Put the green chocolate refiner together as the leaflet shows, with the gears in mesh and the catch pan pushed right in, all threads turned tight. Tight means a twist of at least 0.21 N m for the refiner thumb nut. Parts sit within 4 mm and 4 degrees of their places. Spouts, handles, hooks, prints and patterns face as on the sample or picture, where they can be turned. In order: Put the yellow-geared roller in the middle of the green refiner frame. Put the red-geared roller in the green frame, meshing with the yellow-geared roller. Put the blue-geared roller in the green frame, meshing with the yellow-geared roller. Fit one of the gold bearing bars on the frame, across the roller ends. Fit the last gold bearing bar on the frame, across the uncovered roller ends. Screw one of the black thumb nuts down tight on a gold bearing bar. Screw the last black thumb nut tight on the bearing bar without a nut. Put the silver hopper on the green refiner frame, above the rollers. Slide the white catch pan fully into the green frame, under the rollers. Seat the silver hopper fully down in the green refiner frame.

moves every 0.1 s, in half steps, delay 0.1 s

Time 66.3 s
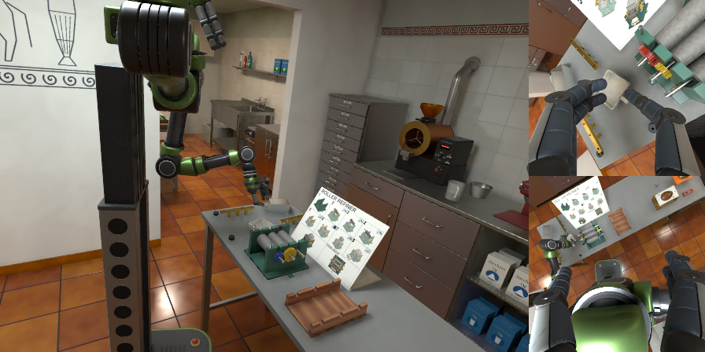C520 R466493471543590507513501401126t500425646i512574647m488574647e455498384 L512654589549583527476542412024t500519644i512478645m488478646e405618580

L452518615472458499500
L448524615472458499500
L442530615473456501500t500501500
L437536612475456501500
L430546611475456503500
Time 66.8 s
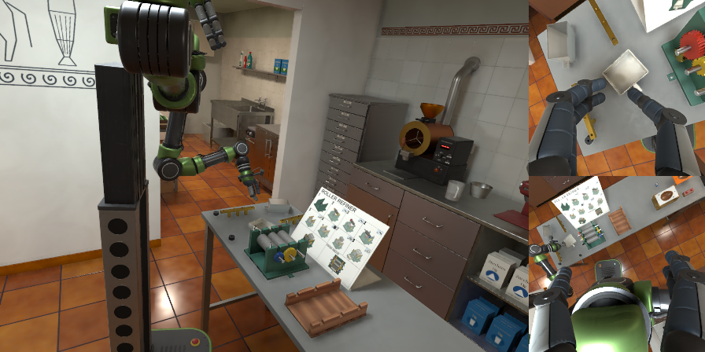C520 R466493471543590507513501401126t500425646i512574647m488574647e455498384 L503658612542588522503523403030t500524646i512477647m488477647e407618572

L424554608475458503500
L420562601477460502500
L419566593480462503500
L423566581482466504500
L433558567486470503500
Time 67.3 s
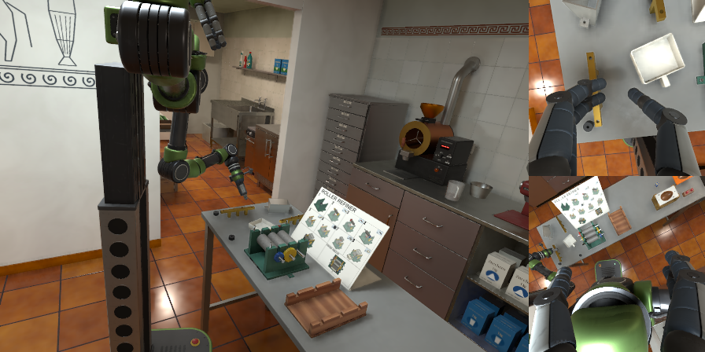C520 R466493471543590507513501401126t500425646i512574647m488574647e455498384 L488669633535592517531506405031t500524646i512477647m488477647e415618569

L448544551491478503500
L464530534494484502500
L480516520
hold
hold
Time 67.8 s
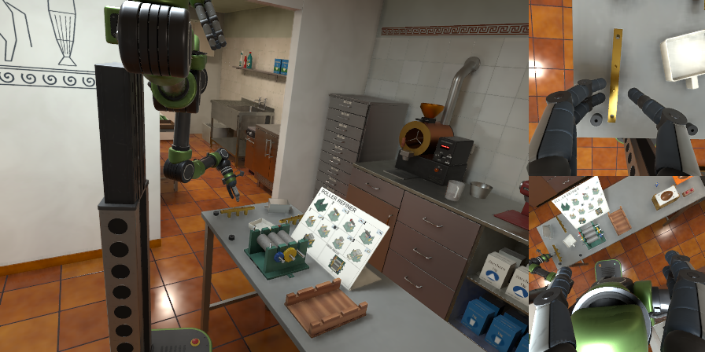C520 R466493471543590507513501401126t500425646i512574647m488574647e455498384 L478678643531594516545500411031t500524646i512477647m488477647e419619571

hold
L498500501
hold
hold
L498502501
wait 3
L503512501
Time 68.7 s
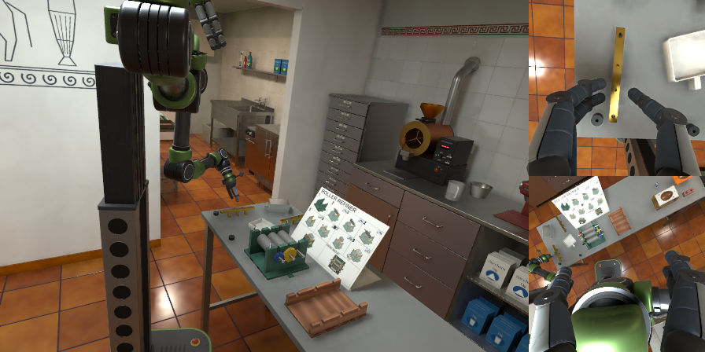C520 R466493471543590507513501401126t500425646i512574647m488574647e455498384 L477678643531594516546500411031t500524646i512477647m488477647e419619571

L506526504498500501500
L511546507
L514560510
L516568509
L513568508
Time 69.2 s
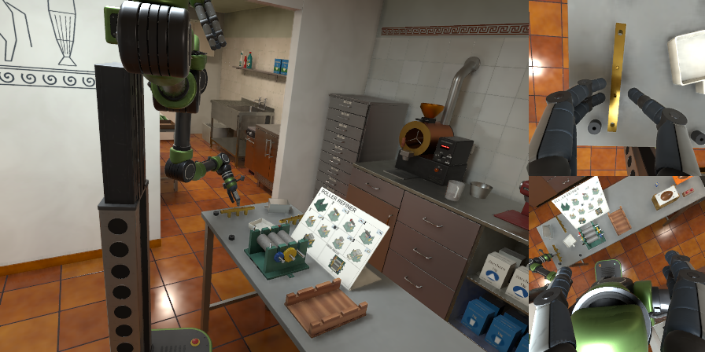C520 R466493471543590507513501401126t500425646i512574647m488574647e455498384 L479686644531594515546500411031t500524646i512477647m488477647e420619573

L511558507
L506544504
L503526503
L503514503t500495500i500505500m500504500
L501508502m500505500
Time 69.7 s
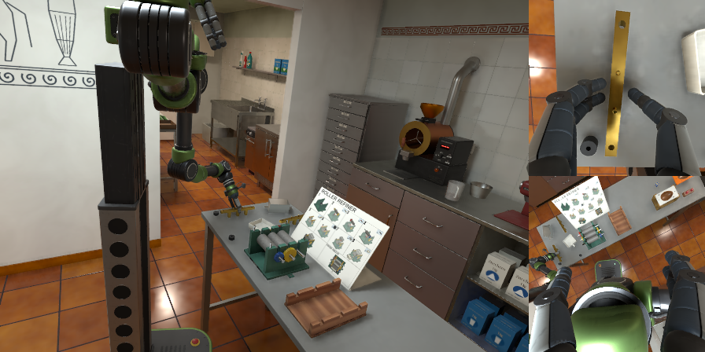C520 R466493471543590507513501401126t500425646i512574647m488574647e455498384 L482695645530594515546500411031t500524646i512477647m488477647e421620577

Lt500495500i500506500m500505500
Lt500495500i500506500m500505500
Lt500495500i500506500m500505500
Lt500495500i500501500m500505500
Lt500499500m500505500
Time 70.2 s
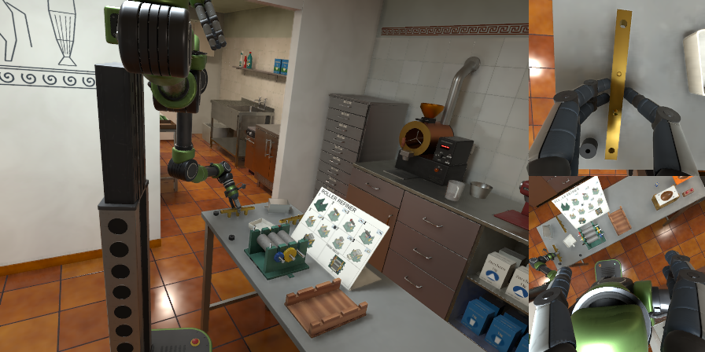C520 R466493471543590507513501401126t500425646i512574647m488574647e455498384 L482696645530594515546500411016t500517646i512484647m488484647e422620578

Lt500493497i500507497m500505498
Lt500480490i500518493m500514494
L501498502t500469482i500525488m500523488
L499492503t500468480i500526487m500525487
L499476503t500469481
L499460503t500470482i500527487
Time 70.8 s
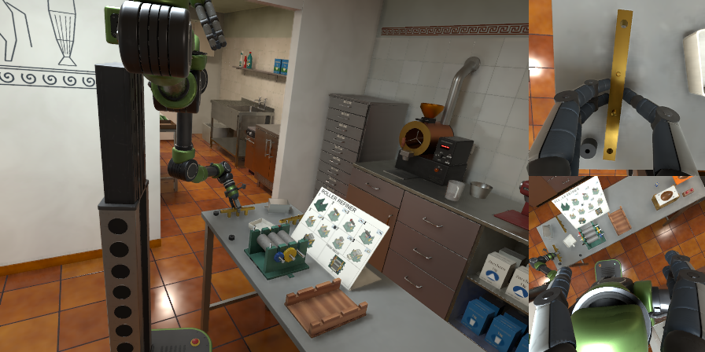C520 R466493471543590507513501401126t500425646i512574647m488574647e455498384 L482696645530594515546500411012t500514644i512485646m488485646e422620578

L498452501
L497448499
L497462499
L498476501
hold
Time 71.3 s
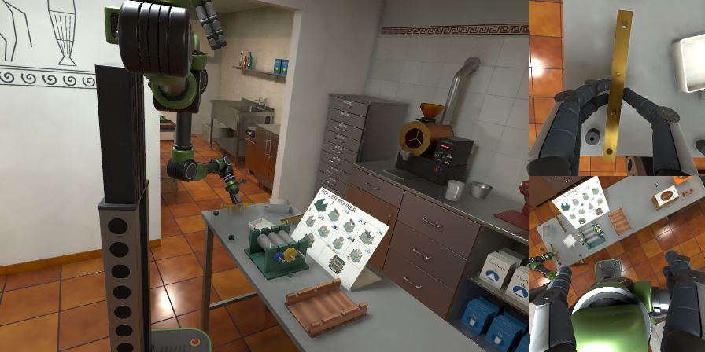C520 R466493471543590506513501401126t500425646i512574647m488574647e455498384 L482688645530594515546500411012t500514644i512485647m488485646e421620576

hold
hold
hold
L505490485
L514484467
L526476442
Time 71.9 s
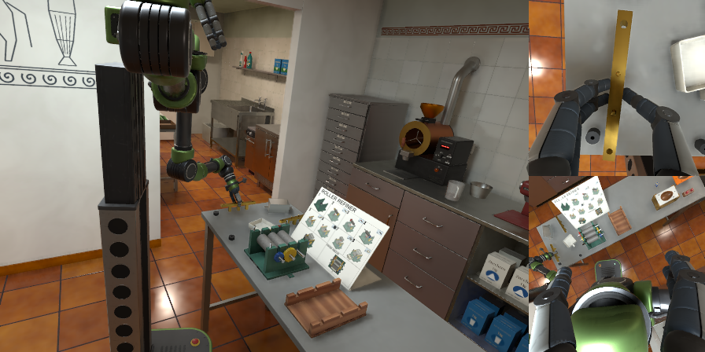C520 R466493471543590506513501401126t500425646i512574647m488574647e455498384 L482687645530594515546500411012t500514644i512485647m488485646e421620576

L537468421
L549460401500498500500
L555454387
L558452379t500471483m500526486
L559450376
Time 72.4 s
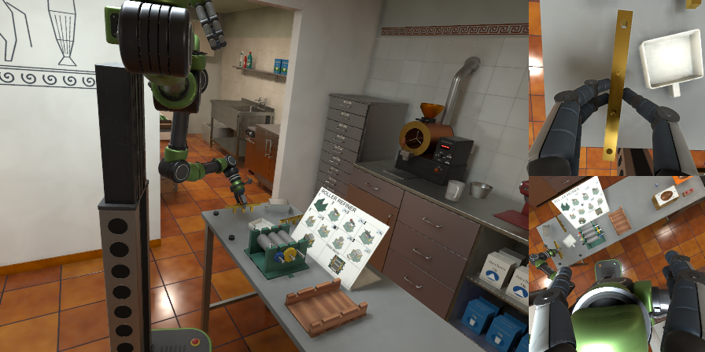C520 R466493471543590506513501401126t500425646i512574647m488574647e455498384 L490682629529594516547500411012t500514644i512485647m488485646e413618569

L561450376
L561450376499498498500
L561450376
L561450376
L561450376
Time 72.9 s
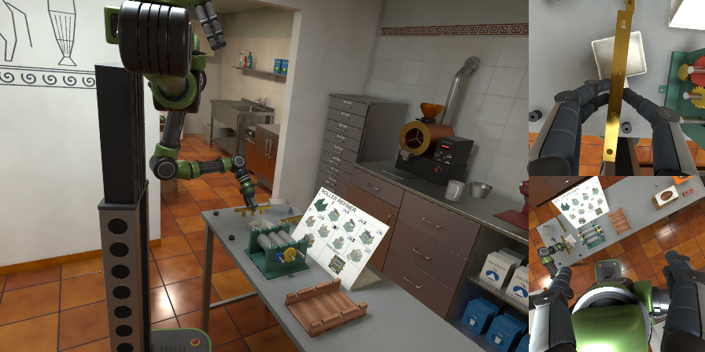C520 R466493471543590506513501401126t500425646i512574647m488574647e455498384 L503672604529594517548501412012t500514644i512485647m488485646e402617571

L564450377
L564448377499498498500
L562450378
L556460386
L547476402
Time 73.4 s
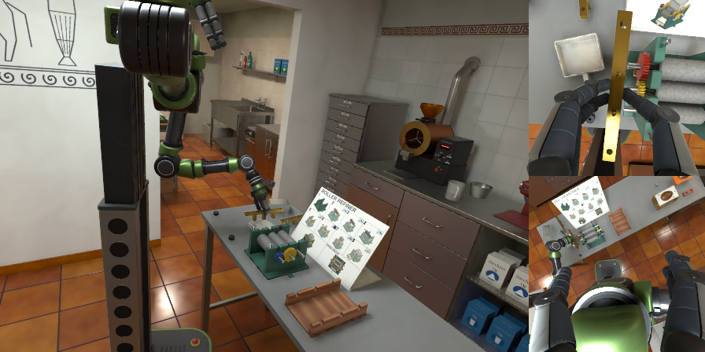C520 R466493471543590507513501401126t500425646i512574647m488574647e455498384 L516663579529594517548501412012t500514644i512485647m488485646e406618582

L531498433
L516514462
L505516485
hold
L498502501499500498500
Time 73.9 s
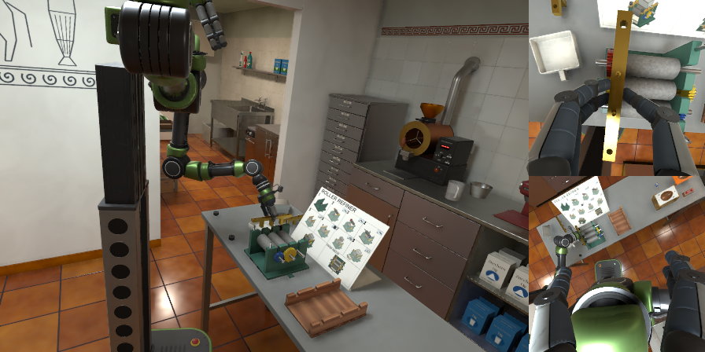C520 R467493471543590507513501401126t500425646i512574647m488574647e455498384 L523663565529594517549501413012t500514644i512485647m488485646e413619584

hold
hold
hold
hold
L496498499504498501500
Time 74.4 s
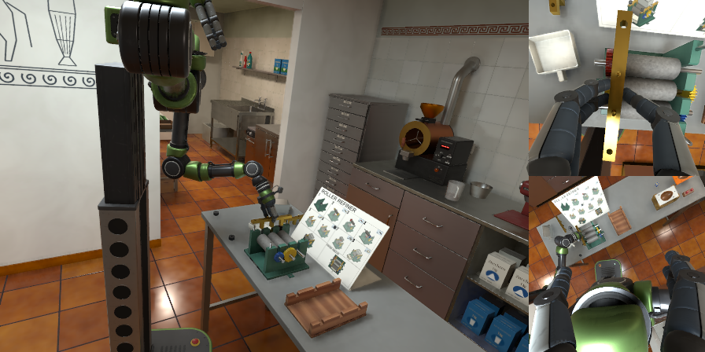C520 R467493471543590507513501401126t500425646i512574647m488574647e455498384 L523664565530594517549500413012t500514644i512485647m488485646e413619584

L496500499507496502500
L496502499509496501500t500472484i500528486m500527486
L497504499507496502500
L497508499
L497510499
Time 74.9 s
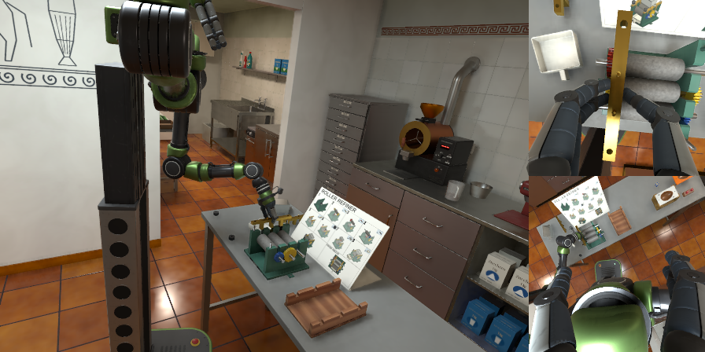C520 R467493471543590507513501401126t500425646i512574647m488574647e455498384 L523664565529593521550504414012t500514644i512485647m488485646e414619584

L496510501
L496510501
L497510503
L496512501
L496512501
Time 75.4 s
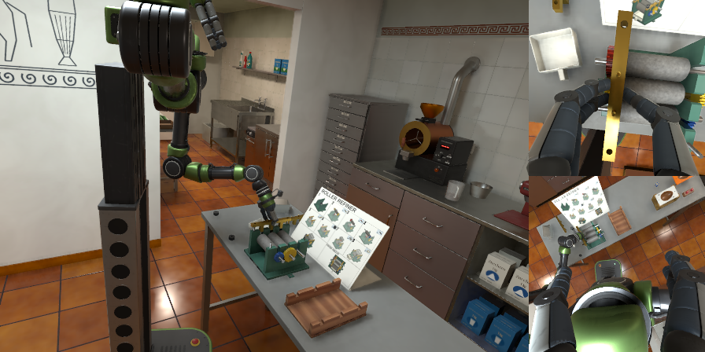C520 R467493471543590507513501401126t500425646i512574647m488574647e455498384 L523667565528593522551505414012t500514644i512485646m488485646e414619584

L496512501
L496510501
L496510501
L496510501
L498512501
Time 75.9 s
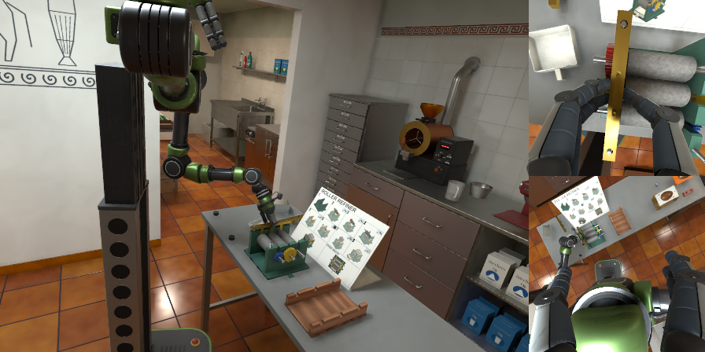C520 R467493471543590507513501401126t500425646i512574647m488574647e455498384 L523671565528593522551505414012t500514644i512485647m488485646e414619584

L498512501
L498510501
hold
hold
hold
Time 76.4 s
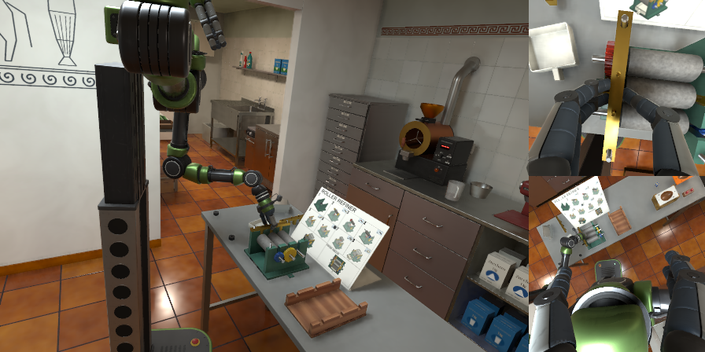C520 R466493471543590507513501401126t500425646i512574647m488574647e455498384 L523673565528593522551505414011t500514644i512485647m488485646e414619584

L498496501
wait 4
L498496501
hold
hold
hold
L498500501t500483492i500518492m500517492
L498502501t500497499i500503499m500503499
L498504501t500501500i500499500m500499500
Lt500502500i500498500m500498500
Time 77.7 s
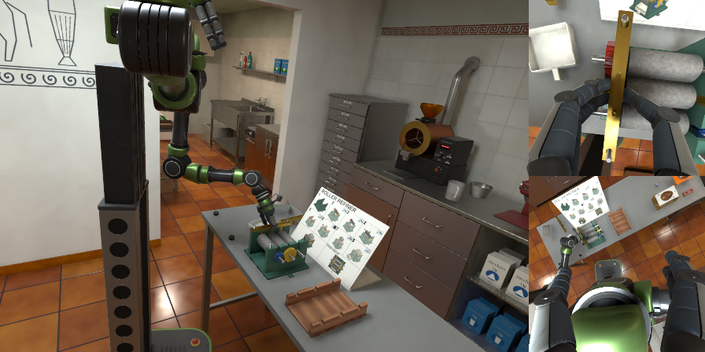C520 R466493471543590507513501401126t500425646i512574647m488574647e455498384 L523673565528593522551505414013t500515644i512485647m488485646e414619584

Lt500503500i500497500m500497500
L498502501t500506500i500494500m500495500
Lt500509500i500491499m500492500
Lt500507501i500494500m500494500
hold
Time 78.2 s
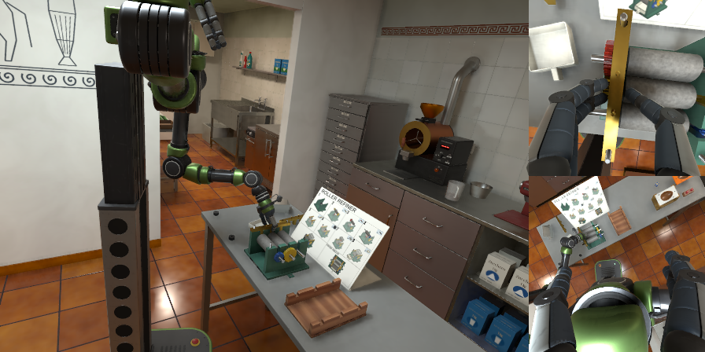C520 R466493471543590507513501401126t500425646i512574647m488574647e455498384 L523673564528593522551505414026t500521645i512478647m488479646e414619584

hold
Lt500501500
hold
L496492501
L493480498
L491464499
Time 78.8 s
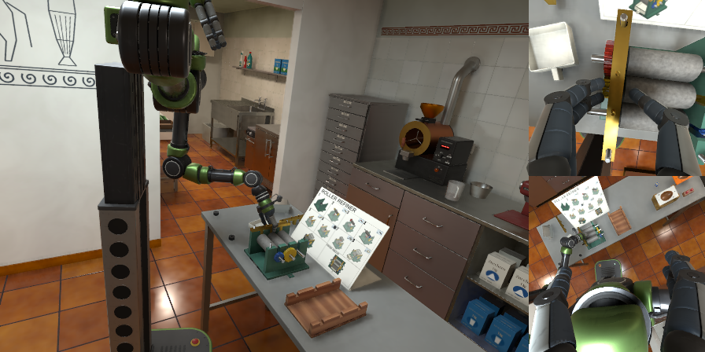C520 R466493471543590507513501401126t500425646i512574647m488574647e455498384 L523673564528593522551505414034t500526645i512475647m488475646e414619584

L495446508
L504442528
L525454563498498501500
L542474593497498499500t500499500i500502500m500501500
L554492614497498499500t500495499i500505499m500504499
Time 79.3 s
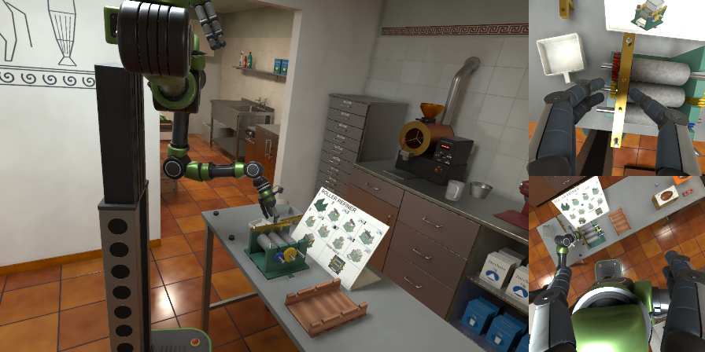C520 R466493471543590507513501401126t500425646i512574647m488574647e455498384 L525664570528594522551505414034t500526645i512475647m488475646e414619584

L559504621497496499500t500499500i500502500m500501500
L560512623
L560516623497496499500i500499500
L558520624i500499500
L558522624497496499500
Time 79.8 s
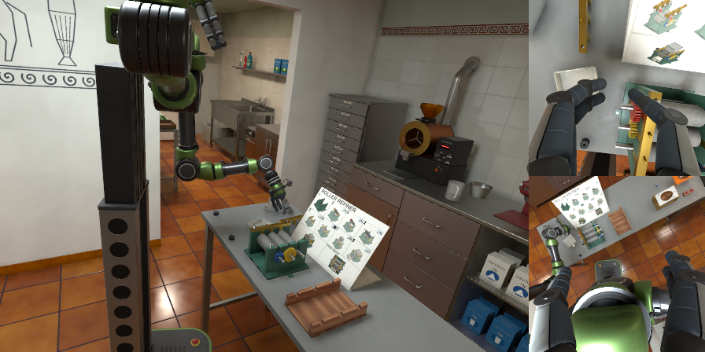C520 R467493471543590507513501401126t500425646i512574647m488574647e455498384 L537665594528594520553502415031t500524645i512477647m488477646e426620583

L557526622
L556530620499496498500
L556534620499498498500
L552538615499498498500
L548538602497498499500
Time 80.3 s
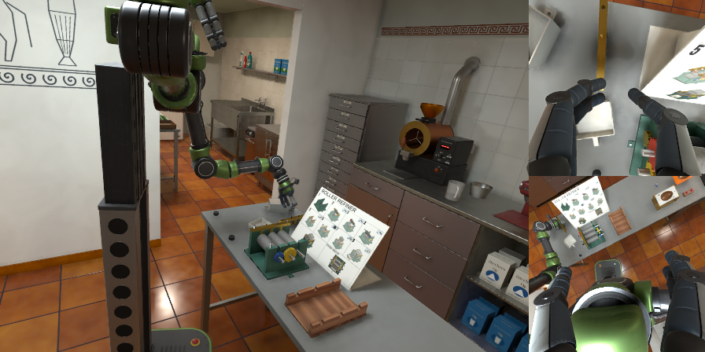C520 R467493471543590507513501401126t500425646i512574647m488574647e455498384 L549672618528594519554501416031t500525645i512477647m488476646e442618589

L537534584
L527526563499498498500
L518516543499498498500
L509508524
hold
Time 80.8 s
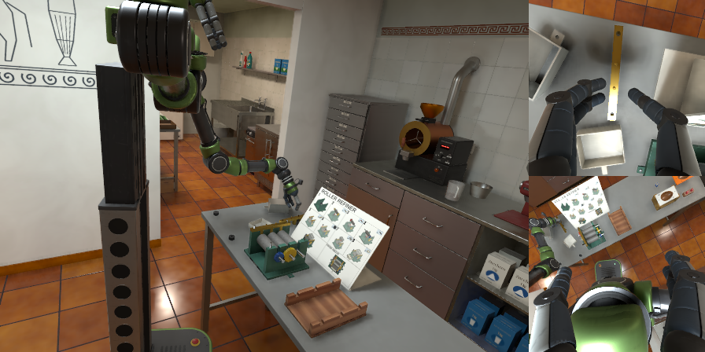C520 R467493471543590507513501401126t500425646i512574647m488574647e454498384 L556678633529594519556500417031t500525645i512477647m488476646e454614598

hold
hold
hold
L501512502
L504526505
L509546507
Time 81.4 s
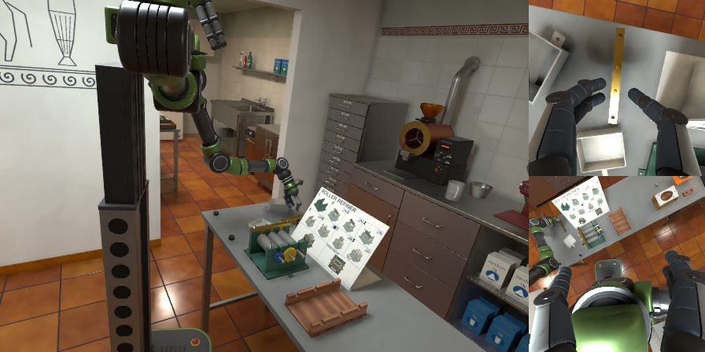C520 R466493471543590507513501401126t500425646i512574647m488574647e454498384 L557679633529594519556500417031t500525645i512477647m488476646e455613599

L510560511
L512568510500498500500
L510566511
L510556509
L505542507
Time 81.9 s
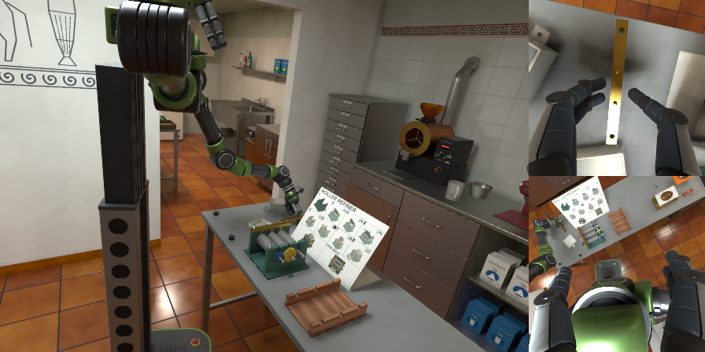C520 R467493471543590507513501401126t500425646i512574647m488574647e454498384 L559691635528594519556500417031t500525645i512477647m488476646e461610602

L502526506
L499514503t500496500i500504500m500504500
L501506502i500505500
Lt500496500i500505500m500504500
Lt500496500i500505500m500504500
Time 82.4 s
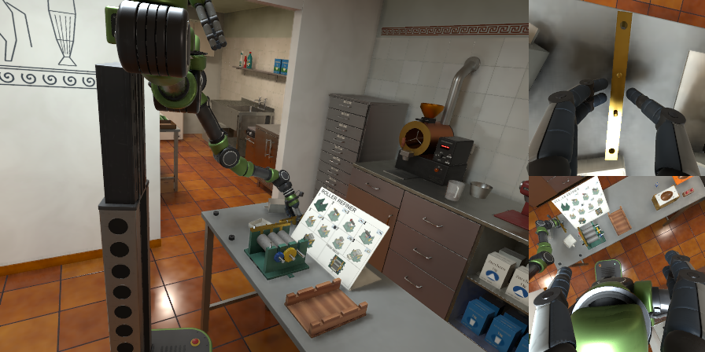C520 R466493471543590507513501401126t500425646i512574647m488574647e454498384 L560696636528594519556500417025t500521645i512480647m488479646e465608604

Lt500496500i500505500m500504500
L498500501t500496500i500505500m500504500
Lt500496500i500502500m500504500
Lt500501500i500500499m500504500
Lt500499500i500502499m500501500
L498496501t500487495i500512496m500509497
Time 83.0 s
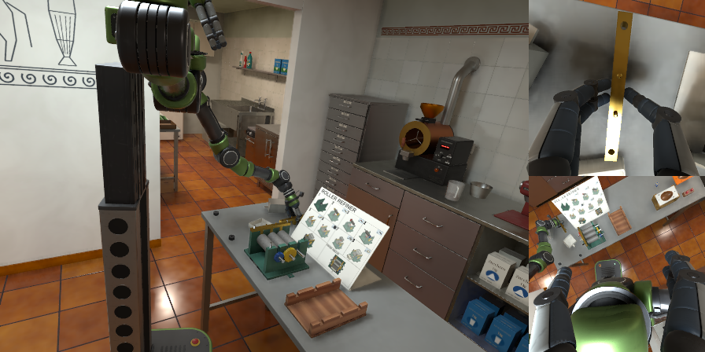C520 R466493471543590507513501401126t500425646i512574647m488574647e454498384 L560696636528594519556500417017t500518646i512484647m488485647e465608604

L498492501t500474487i500521492m500518492
L498476501t500468480i500526487m500525487
L498460501t500469481i500526487
L499448503t500471483i500527487m500526487
L496446501
L496460501i500528486
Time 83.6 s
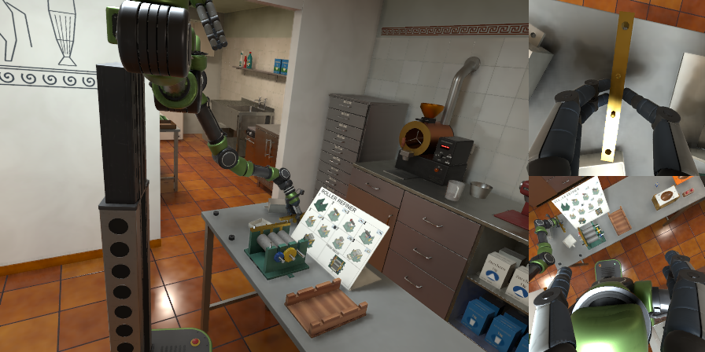C520 R467493471543590506513501401126t500425646i512574647m488574647e454498384 L561692636528594519556500417012t500514644i512486647m488485646e463609603

hold
L498488501
hold
hold
hold
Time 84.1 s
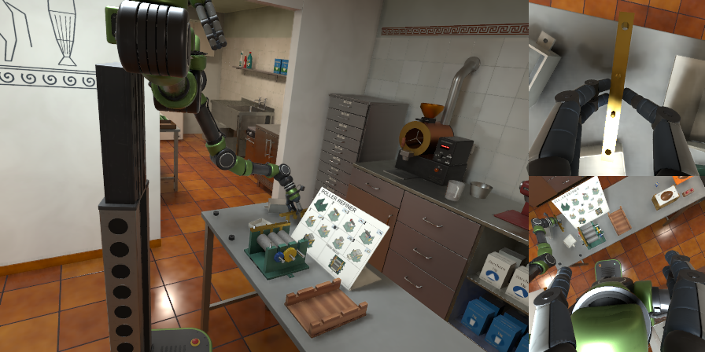C520 R467493471543590506513501401126t500425646i512574647m488574647e454498384 L560687636528594519556500417012t500514644i512486647m488485646e461610602

hold
hold
L497494499
hold
hold
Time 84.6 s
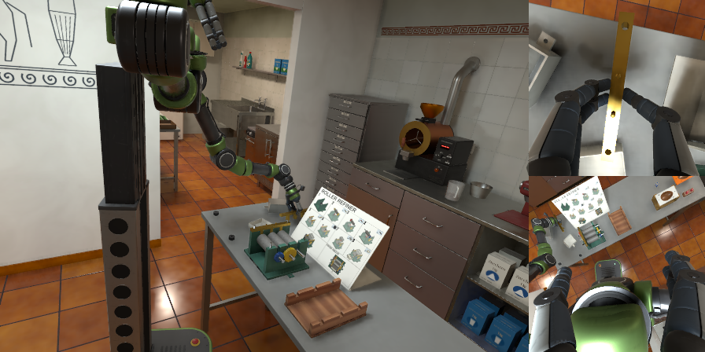C520 R467493471543590507513501401126t500425646i512574647m488574647e454498384 L560687636528594519556500417012t500514644i512486647m488485646e461610602

hold
L490486491
L480474480500502500500
L467458461
L454442444
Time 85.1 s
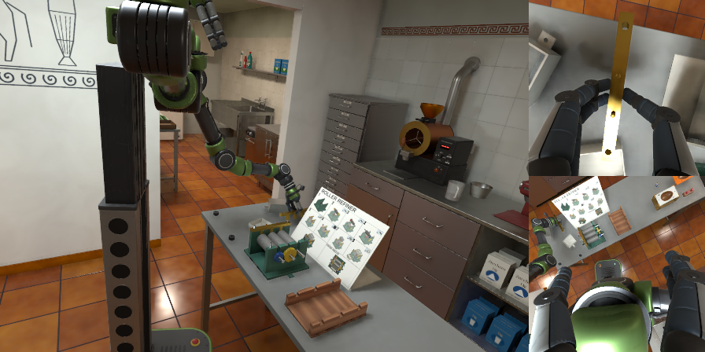C520 R467493471543590506513501401126t500425646i512574647m488574647e454498384 L560686635528594519556500417012t500514644i512486647m488485646e459611601

L446430428
L440422417500502500500
L439418407t500472485m500527486
L439418401500502500500
L443424395500502500500
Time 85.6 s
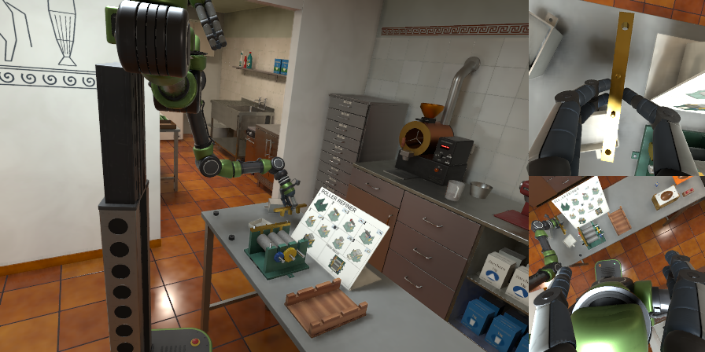C520 R466493471543590506513501401126t500425646i512574647m488574647e454498384 L550673621529594519555500417012t500514644i512486647m488485646e444617591

L448428391500504500500
L452434385
L455440382500504500500
L459446376
L465452374500504500500
